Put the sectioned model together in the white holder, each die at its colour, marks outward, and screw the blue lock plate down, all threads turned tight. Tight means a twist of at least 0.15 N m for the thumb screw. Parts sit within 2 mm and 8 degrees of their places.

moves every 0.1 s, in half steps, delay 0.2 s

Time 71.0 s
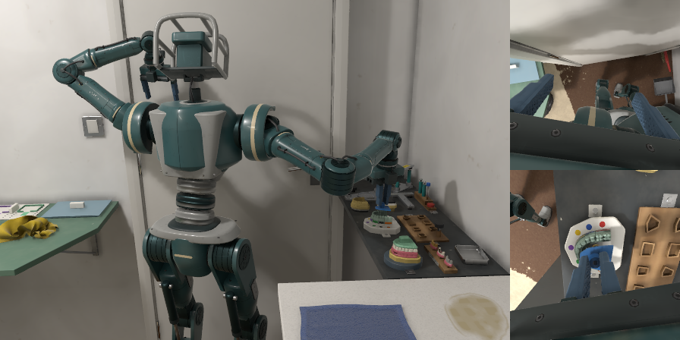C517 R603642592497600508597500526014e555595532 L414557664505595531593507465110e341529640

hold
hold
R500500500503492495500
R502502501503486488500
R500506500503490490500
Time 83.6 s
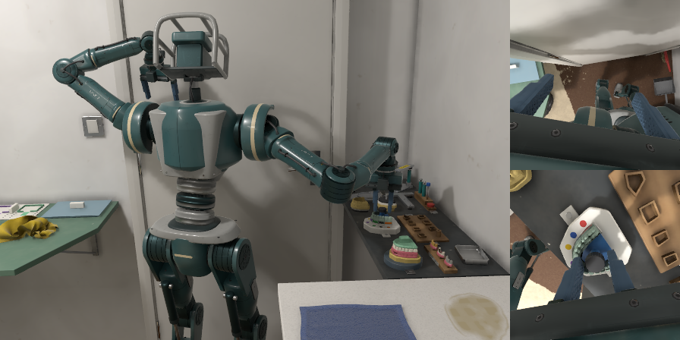C517 R603647592499600500594500465034e556602535 L414557664505595531593507465110e341529640

R500498500500392500500
R500500500500390500500e501484494
R500500500500390500500
R500500500500392500500e502486496
R500500500500392500500
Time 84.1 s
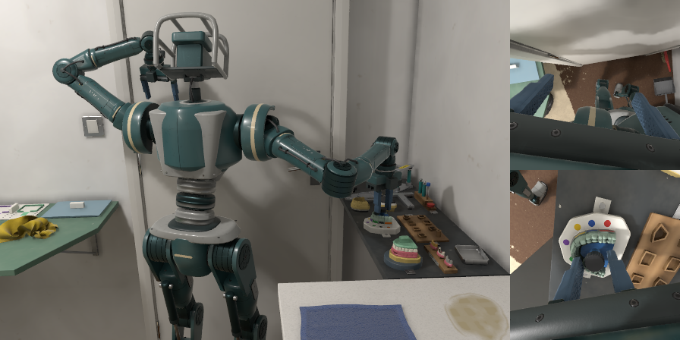C517 R603646591499600499584501555034e556597534 L415557664505595531593507465110e341529640

R500500500500390500500e501488498
R500500500500392500500
R500500500500392500500e500486496
R500500500500392500500e501492498
R500500500500392500500
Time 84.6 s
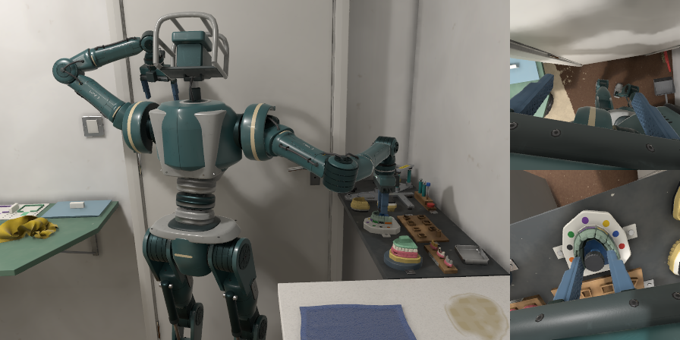C517 R603646591500600499496501600034e557593533 L415557664505595531593507465110e341528640

R500500500500390500500e501488498
R500500500500390500500
R500500500502392501500e499494497
R500500500500392500500
R500500500500392500500e501490498
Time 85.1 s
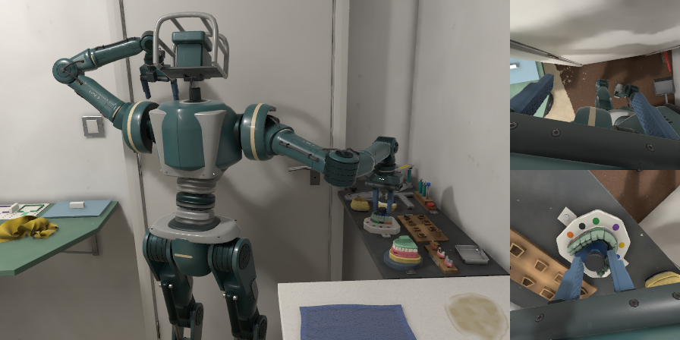C517 R604646591500600499412500547034e558589533 L415557664505595531593507465110e341528640

R500500500500390500500e502494501
R500498500500392500500
R500500500500392500500e504490502
R500500500500390500500
R500500500500392500500e502494501
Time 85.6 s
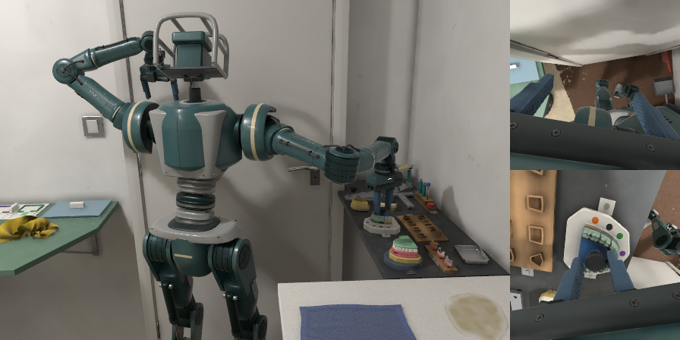C517 R604646591500600500414500448034e558587532 L415557664505595531593507465110e341529640

R500500500500392500500
R500500500500390500500e502494501
R500500500500392500500
R500500500500392500500e502494501
R501500498500398500466
